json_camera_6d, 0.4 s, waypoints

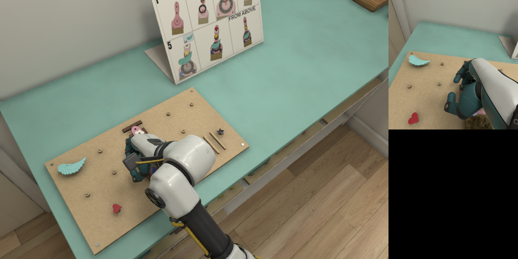R -153 91 664, -50 61 62, -37 -79 49, 11, tips 17 29 106, 17 67 108, 7 43 71, -10 40 62, -21 40 56. Base. Camera 670, 10 -55 -83
{"arm": {"position": [-0.153, 0.091, 0.664], "rotation": [-0.784, -0.014, -0.620, -0.370, -0.792, 0.486], "gripper": 0.011, "thumb": [0.017, 0.029, 0.106], "index": [0.017, 0.067, 0.108], "middle": [0.007, 0.043, 0.071], "ring": [-0.010, 0.040, 0.062], "little": [-0.021, 0.040, 0.056]}, "base": [0.000, 0.000, 0.000]}

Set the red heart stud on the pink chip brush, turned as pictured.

{"arm": {"position": [-0.177, 0.159, 0.627], "rotation": [-0.683, 0.140, -0.717, -0.583, -0.697, 0.418], "gripper": 0.019, "thumb": [0.017, 0.023, 0.106], "index": [0.016, 0.070, 0.108], "middle": [0.007, 0.044, 0.074], "ring": [-0.010, 0.040, 0.065], "little": [-0.021, 0.039, 0.059]}, "base": [0.000, 0.000, 0.000]}
